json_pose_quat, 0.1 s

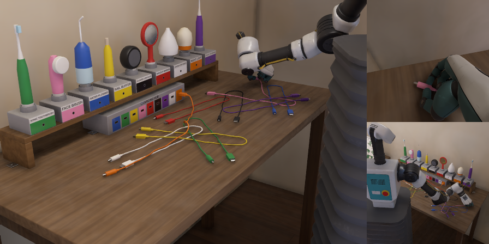R 289 -682 10, 22 -46 -86, -91 -42 0, 1, tips 18 35 106, 19 55 108, 7 45 63, -10 43 56, -22 41 51. Base. Camera 426 1063 533, 8 -92 -38, -100 -9 -1
{"arm": {"position": [0.289, -0.682, 0.010], "rotation": [0.142, 0.812, -0.519, 0.226], "gripper": 0.001, "thumb": [0.018, 0.035, 0.106], "index": [0.019, 0.055, 0.108], "middle": [0.007, 0.045, 0.063], "ring": [-0.010, 0.043, 0.056], "little": [-0.022, 0.041, 0.051]}, "base": [0.000, 0.000, 0.000]}

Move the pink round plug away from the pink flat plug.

{"arm": {"position": [0.288, -0.682, -0.004], "rotation": [0.142, 0.811, -0.521, 0.225], "gripper": 0.000, "thumb": [0.019, 0.043, 0.102], "index": [0.021, 0.047, 0.103], "little": [-0.021, 0.041, 0.051]}}
